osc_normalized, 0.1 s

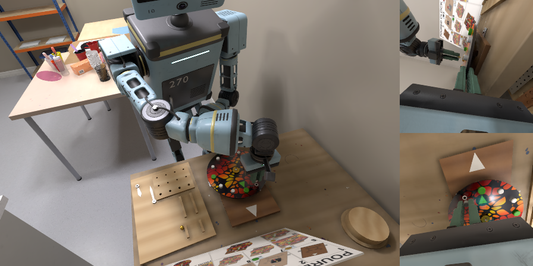R 603 -31 74, -1 0 -100, -25 -97 0, 12. L 413 -47 34, 100 -8 0, 0 -1 -100, 6. Base. Camera 873 -361 685, -65 33 -69, 51 85 -8

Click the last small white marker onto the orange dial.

[0.003, 0.006, -0.022, -0.005, -0.001, -0.014, 1.00, 0.000, 0.000, 0.000, 0.000, 0.000, 0.000, 1.00, 0.000, 0.000, 0.000]
